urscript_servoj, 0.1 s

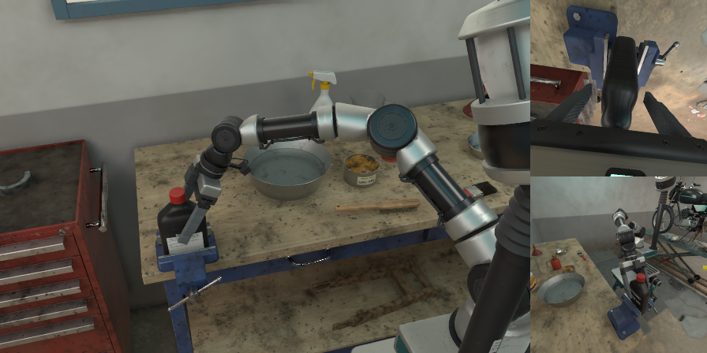R joints -17 58 58 65 -34 51 -28, 468 572 1090, 0 50 -87, -100 0 0, 105. Torso joints 265. Camera -460 571 1906, 78 -18 -60, -24 -97 -2
servoj([-0.2936, 1.0150, 1.0073, 1.1400, -0.5861, 0.8953, -0.4810])
rq_move(47)
set_torso([0.265])

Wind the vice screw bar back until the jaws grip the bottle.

servoj([-0.2126, 0.8511, 0.9892, 1.3288, -0.6061, 0.8051, -0.3911])
